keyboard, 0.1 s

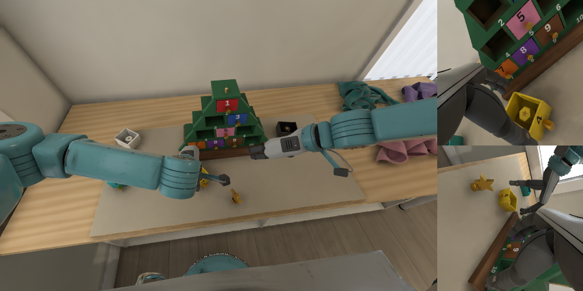R 149 435 291, -6 87 49, -99 1 -15, 76, tips 15 1 125, 21 92 126, 4 92 126. L -72 480 254, 0 100 3, 16 3 -99, 96, tips 15 10 124, 20 -104 125, 4 -98 126. Base. Camera 1313, 0 81 59, 100 0 0

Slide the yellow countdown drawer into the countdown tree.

-
